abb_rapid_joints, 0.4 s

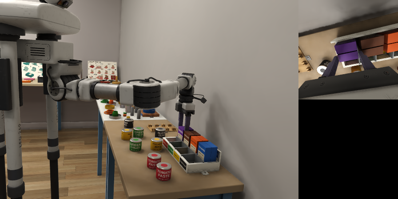R joints 27 92 -86 95 -88 94 -131, 744 187 104, 0 -1 -100, 33 -95 1, 62. Torso joints 608. Base. Camera 621 -958 452, -4 98 -20, 100 6 6
MoveAbsJ [26.8,92.0,-86.1,94.6,-87.8,94.1,-131.0], vmax, fine, tool0;
g_MoveTo 62.0;
Set_torso [607.6];
Set_base [0.0,0.0,0.0];

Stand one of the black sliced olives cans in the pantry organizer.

MoveAbsJ [25.7,93.5,-83.7,96.7,-85.8,96.3,-127.6], vmax, fine, tool0;
g_MoveTo 68.0;
Set_torso [604.7];
Set_base [-0.1,0.1,0.0];
